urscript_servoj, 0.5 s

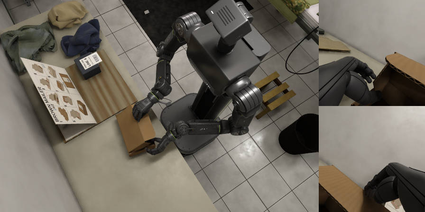R joints 5 20 -46 127 -32 -57 57, 461 -20 1018, 59 23 -77, 79 4 61, 0, tips 12 36 103, 19 42 106, 4 42 105, -11 42 102, -23 44 92. L joints -12 14 -27 110 -53 -36 132, 482 103 926, 74 -54 -41, -63 -77 -12, 26, tips 12 -21 104, 18 -59 105, 3 -59 105, -10 -59 102, -23 -61 92. Torso joints 827. Base. Camera 601 325 2189, -21 -28 -94, -85 53 3
servoj([0.0933, 0.3577, -0.8026, 2.2233, -0.5574, -1.0011, 0.9972]) # right
rq_move(255) # right
set_thumb([0.012, 0.036, 0.103]) # right
set_index([0.019, 0.042, 0.106]) # right
set_middle([0.004, 0.042, 0.105]) # right
set_ring([-0.011, 0.042, 0.102]) # right
set_little([-0.023, 0.044, 0.092]) # right
servoj([-0.2111, 0.2358, -0.4700, 1.9276, -0.9280, -0.6315, 2.2995]) # left
rq_move(174) # left
set_thumb([0.012, -0.021, 0.104]) # left
set_index([0.018, -0.059, 0.105]) # left
set_middle([0.003, -0.059, 0.105]) # left
set_ring([-0.010, -0.059, 0.102]) # left
set_little([-0.023, -0.061, 0.092]) # left
set_torso([0.827])
set_base([0.000, 0.000, 0.0000])

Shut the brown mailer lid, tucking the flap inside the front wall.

servoj([0.0909, 0.3592, -0.8026, 2.2215, -0.5586, -0.9980, 0.9992]) # right
set_thumb([0.012, 0.038, 0.103]) # right
set_index([0.019, 0.041, 0.105]) # right
set_middle([0.004, 0.041, 0.105]) # right
set_ring([-0.011, 0.043, 0.102]) # right
servoj([-0.3113, 0.2709, -0.4532, 2.0331, -0.9413, -0.6356, 2.2984]) # left
rq_move(161) # left
set_thumb([0.012, -0.018, 0.104]) # left
set_index([0.018, -0.060, 0.105]) # left
set_middle([0.003, -0.060, 0.105]) # left
set_ring([-0.010, -0.061, 0.102]) # left
set_little([-0.023, -0.063, 0.092]) # left
